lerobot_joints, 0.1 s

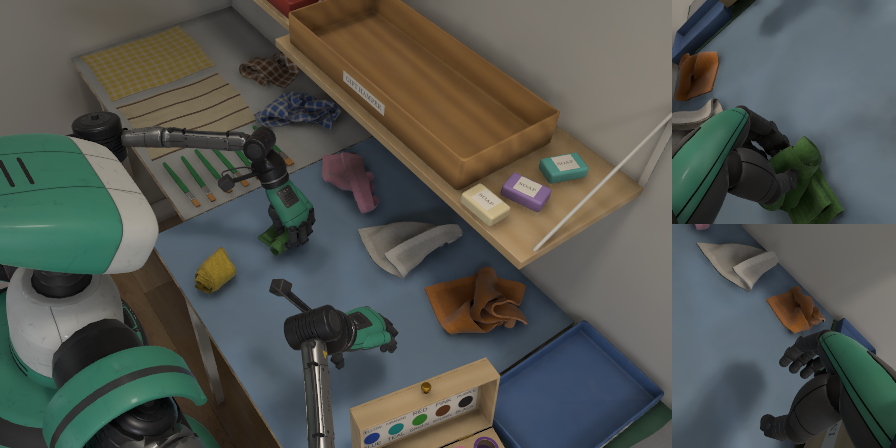R joints 70 78 -52 141 61 -77 55, 441 -208 129, 1 0 -100, 99 11 1, 60, tips 15 9 124, 21 84 125, 4 84 125, -13 85 121, -27 87 109. L joints 78 52 -68 101 93 -71 -37, 509 141 39, -2 13 -99, -17 98 13, 13, tips 15 -34 124, 21 -62 125, 4 -63 126, -13 -58 122, -28 -59 109. Torso joints 171. Base. Camera 79 -652 1092, 38 54 -75, 82 -57 1
{"right_j1.pos": 70.2, "right_j2.pos": 78.1, "right_j3.pos": -51.7, "right_j4.pos": 140.7, "right_j5.pos": 60.6, "right_j6.pos": -76.9, "right_j7.pos": 55.2, "right_grip.pos": 62, "right_thumb_x.pos": 15.2, "right_thumb_y.pos": 9.4, "right_thumb_z.pos": 124.3, "right_index_x.pos": 21.0, "right_index_y.pos": 84.2, "right_index_z.pos": 125.2, "right_middle_x.pos": 4.0, "right_middle_y.pos": 84.4, "right_middle_z.pos": 125.1, "right_ring_x.pos": -12.9, "right_ring_y.pos": 84.5, "right_ring_z.pos": 121.2, "right_little_x.pos": -27.2, "right_little_y.pos": 87.2, "right_little_z.pos": 109.2, "left_j1.pos": 77.8, "left_j2.pos": 51.8, "left_j3.pos": -67.8, "left_j4.pos": 100.9, "left_j5.pos": 92.8, "left_j6.pos": -70.8, "left_j7.pos": -37.1, "left_grip.pos": 14, "left_thumb_x.pos": 14.9, "left_thumb_y.pos": -34.0, "left_thumb_z.pos": 123.8, "left_index_x.pos": 21.0, "left_index_y.pos": -62.3, "left_index_z.pos": 125.2, "left_middle_x.pos": 4.1, "left_middle_y.pos": -62.5, "left_middle_z.pos": 125.6, "left_ring_x.pos": -12.5, "left_ring_y.pos": -58.2, "left_ring_z.pos": 122.0, "left_little_x.pos": -28.0, "left_little_y.pos": -59.2, "left_little_z.pos": 109.4, "t1.pos": 170.7, "forward.pos": 0.0, "left.pos": 0.0, "turn_left.pos": 0.0}

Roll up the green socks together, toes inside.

{"right_j1.pos": 70.2, "right_j2.pos": 78.1, "right_j3.pos": -51.7, "right_j4.pos": 140.7, "right_j5.pos": 60.6, "right_j6.pos": -76.9, "right_j7.pos": 55.2, "right_grip.pos": 62, "right_thumb_x.pos": 15.2, "right_thumb_y.pos": 9.3, "right_thumb_z.pos": 124.3, "right_index_x.pos": 20.9, "right_index_y.pos": 83.9, "right_index_z.pos": 125.1, "right_middle_x.pos": 4.0, "right_middle_y.pos": 84.8, "right_middle_z.pos": 125.1, "right_ring_x.pos": -12.9, "right_ring_y.pos": 84.6, "right_ring_z.pos": 121.1, "right_little_x.pos": -27.2, "right_little_y.pos": 87.2, "right_little_z.pos": 109.2, "left_j1.pos": 73.1, "left_j2.pos": 55.8, "left_j3.pos": -64.1, "left_j4.pos": 101.5, "left_j5.pos": 99.4, "left_j6.pos": -65.3, "left_j7.pos": -43.6, "left_grip.pos": 0, "left_thumb_x.pos": 15.1, "left_thumb_y.pos": -38.4, "left_thumb_z.pos": 122.7, "left_index_x.pos": 20.8, "left_index_y.pos": -58.9, "left_index_z.pos": 124.3, "left_middle_x.pos": 4.1, "left_middle_y.pos": -60.9, "left_middle_z.pos": 125.0, "left_ring_x.pos": -12.6, "left_ring_y.pos": -56.2, "left_ring_z.pos": 122.1, "left_little_x.pos": -28.0, "left_little_y.pos": -58.9, "left_little_z.pos": 109.4, "t1.pos": 170.7, "forward.pos": -0.2, "left.pos": 0.2, "turn_left.pos": 0.0}
